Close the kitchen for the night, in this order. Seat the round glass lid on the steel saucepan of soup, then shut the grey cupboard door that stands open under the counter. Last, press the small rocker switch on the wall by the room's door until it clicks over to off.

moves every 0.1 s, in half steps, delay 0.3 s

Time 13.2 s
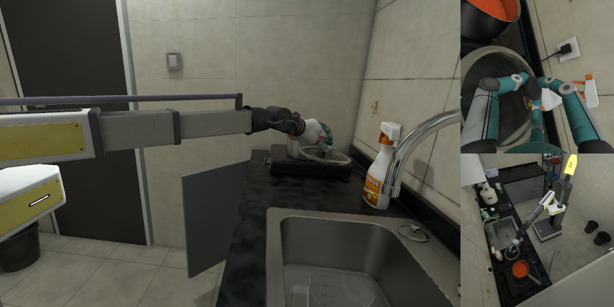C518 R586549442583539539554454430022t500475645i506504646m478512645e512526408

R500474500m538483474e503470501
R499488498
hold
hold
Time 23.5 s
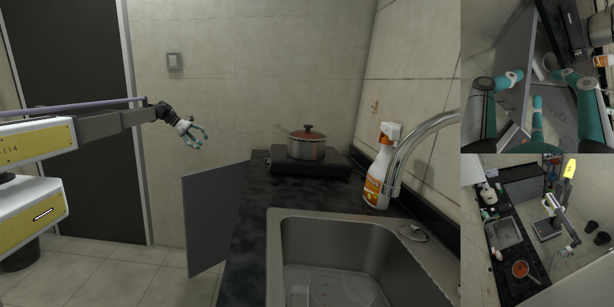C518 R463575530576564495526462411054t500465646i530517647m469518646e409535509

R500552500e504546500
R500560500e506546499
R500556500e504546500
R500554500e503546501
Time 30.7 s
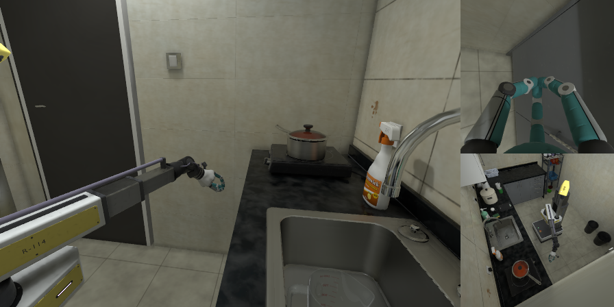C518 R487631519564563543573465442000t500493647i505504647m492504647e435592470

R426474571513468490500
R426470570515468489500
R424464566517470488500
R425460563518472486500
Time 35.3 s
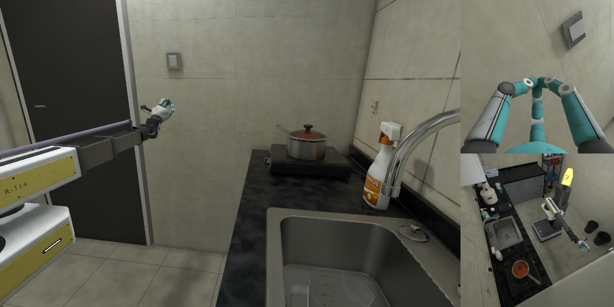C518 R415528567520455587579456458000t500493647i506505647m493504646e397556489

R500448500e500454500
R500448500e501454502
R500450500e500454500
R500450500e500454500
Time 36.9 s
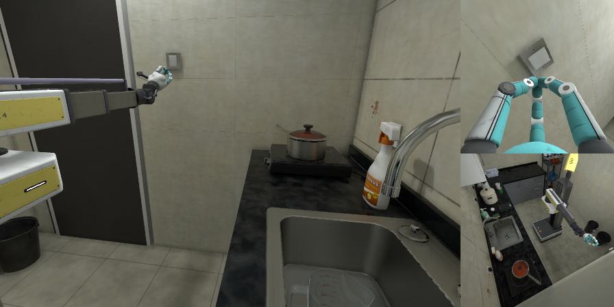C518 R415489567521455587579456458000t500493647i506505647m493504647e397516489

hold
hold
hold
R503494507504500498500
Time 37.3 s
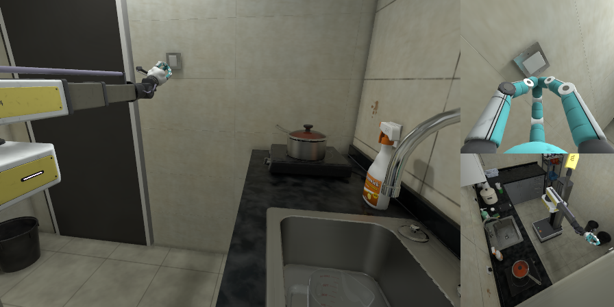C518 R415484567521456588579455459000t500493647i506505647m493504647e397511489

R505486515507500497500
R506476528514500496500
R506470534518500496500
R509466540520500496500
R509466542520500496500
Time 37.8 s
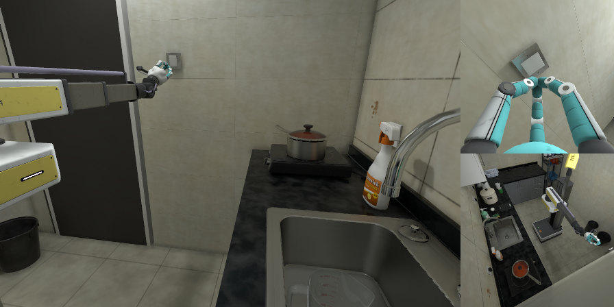C518 R416483568520454587579455458000t500493647i506505647m493504647e397511491

R509464542520500496500
R509468542517500495500
R509476542514500496500
R508484538508500499500
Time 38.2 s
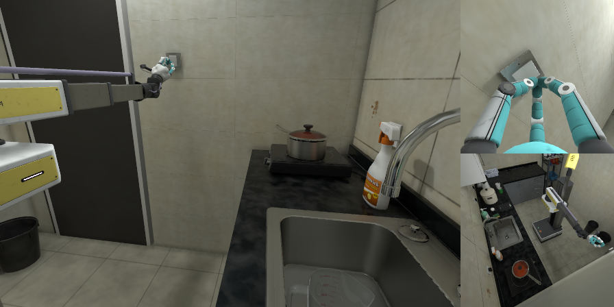C518 R418476576519442580578459452000t500493647i506505647m493504647e400511503

R505490531
R502496521502500499500
R504500518t500508496i489493493m511493493
R503500516t500520487i475485480m524486481
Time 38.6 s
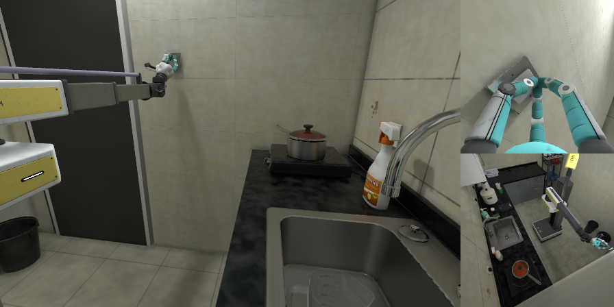C518 R419471584517435574577462448000t500493647i506505647m493504647e403511516

R504502514t500528479i465479464m534479466
Rt500529478i464478463m534479465
Rt500528479
Ri465477464m534479466
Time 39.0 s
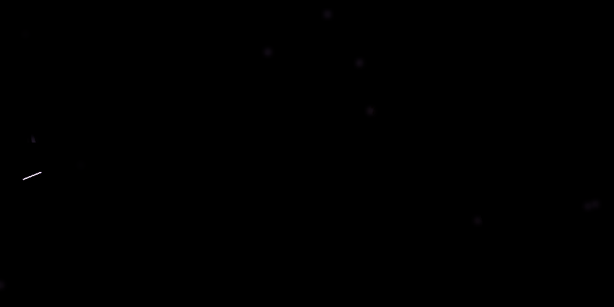C518 R420470588517433572577463448000t500496645i505506647m494505646e403511519

R501504508t500527480i465477465m533479467
R500504500t500516488i475483477m524484479
R497504488t500495498i498495494m502496494
R492502466t500482501i515505500m486506500
R487500445t500480502i517508501m484509501
R483500427
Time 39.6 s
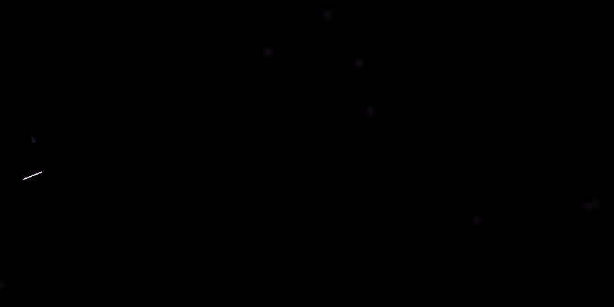C518 R419470588517433573577463448000t500497645i504506646m494505646e403511519

R483500420m492505502
R482500425
R485500437t500499500
R489500455i501500500
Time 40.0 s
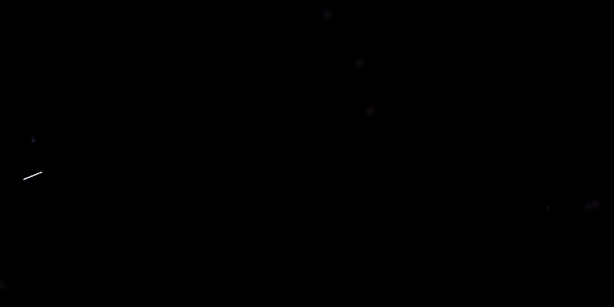C518 R417470578517434573577462448028t500477646i518511646m481511646e401511509

R493498468
R495500485
hold
hold
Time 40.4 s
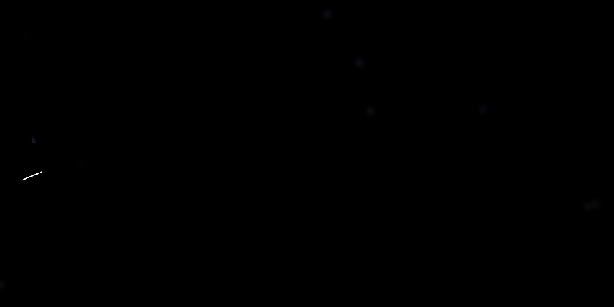C518 R414470564517434573577462448034t500475647i522513647m478512647e398511495

hold
hold
hold
hold
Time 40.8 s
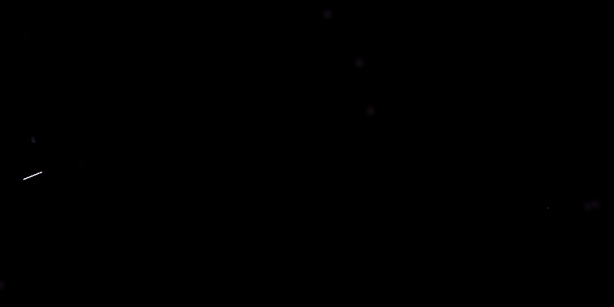C518 R414470562517434573577462448034t500475647i522513647m478512647e397511493

hold
hold
hold
hold
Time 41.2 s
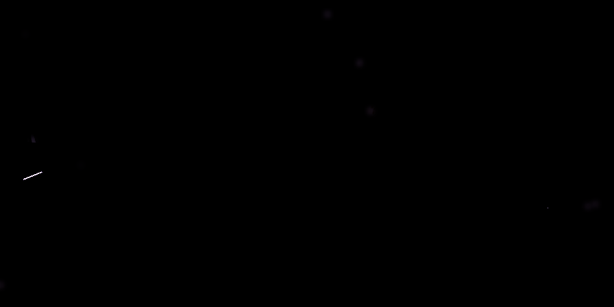C518 R414470562517434573577462448034t500475647i522513647m478512647e397511493

hold
hold
hold
hold
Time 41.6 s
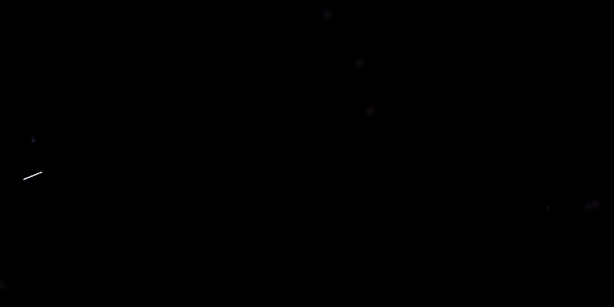C518 R414470562517434573577462448034t500475647i522513647m478512647e397511493

done
